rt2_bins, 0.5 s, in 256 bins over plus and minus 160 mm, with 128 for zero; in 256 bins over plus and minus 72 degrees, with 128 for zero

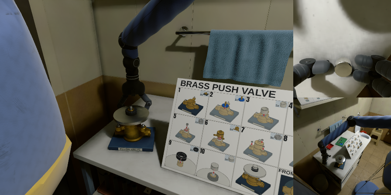R 826 107 804, 0 0 -100, -37 93 0, 40, tips 0 -32 159, 15 30 160, -15 31 160. Camera 69 -281 1276, 84 36 -42, 37 -93 -4

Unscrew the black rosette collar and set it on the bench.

0 111 121 187 128 128 100 177 128 126 128 128 131 128 128 130 128
